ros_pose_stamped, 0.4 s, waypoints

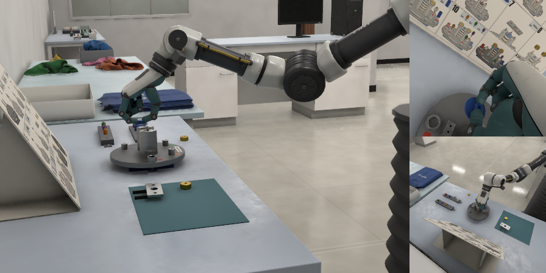R 600 -500 114, 0 0 -100, 100 0 0, 1, tips 18 35 106, 18 58 108, 7 45 63, -10 43 56, -22 42 51. Base. Camera 746 770 407, -23 -94 -25, -97 24 -2
pose: {position: {x: 0.6004, y: -0.5002, z: 0.1136}, orientation: {x: -0.708, y: -0.707, z: 0.001, w: 0.001}}
gripper: {position: 0.0014}
thumb: {thumb_x: 0.0178, thumb_y: 0.0351, thumb_z: 0.1057}
index: {index_x: 0.0183, index_y: 0.0581, index_z: 0.1080}
middle: {middle_x: 0.0067, middle_y: 0.0450, middle_z: 0.0629}
ring: {ring_x: -0.0101, ring_y: 0.0433, ring_z: 0.0557}
little: {little_x: -0.0219, little_y: 0.0416, little_z: 0.0513}
base: {forward: 0.0000, left: 0.0000, turn_left: 0.000}

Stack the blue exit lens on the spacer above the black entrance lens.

pose: {position: {x: 0.5807, y: -0.5546, z: 0.0978}, orientation: {x: -0.709, y: -0.705, z: 0.002, w: 0.000}}
gripper: {position: 0.0004}
thumb: {thumb_x: 0.0179, thumb_y: 0.0418, thumb_z: 0.1024}
index: {index_x: 0.0192, index_y: 0.0516, index_z: 0.1040}
middle: {middle_x: 0.0067, middle_y: 0.0450, middle_z: 0.0628}
ring: {ring_x: -0.0102, ring_y: 0.0436, ring_z: 0.0554}
little: {little_x: -0.0212, little_y: 0.0407, little_z: 0.0521}
